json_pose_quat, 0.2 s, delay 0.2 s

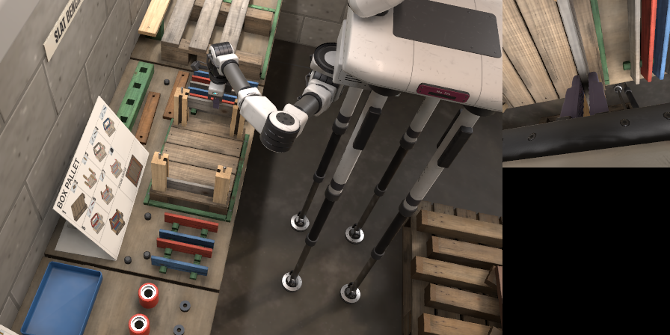R 579 38 200, 0 0 -100, 0 -100 0, 9. Base. Camera 413 1268 1583, 0 -59 -81, -98 -17 12
{"arm": {"position": [0.579, 0.038, 0.200], "rotation": [0.001, -1.000, -0.001, 0.002], "gripper": 0.009}, "base": [0.000, 0.000, 0.000]}

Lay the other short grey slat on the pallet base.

{"arm": {"position": [0.578, 0.038, 0.119], "rotation": [0.001, -1.000, -0.001, 0.001], "gripper": 0.000}}
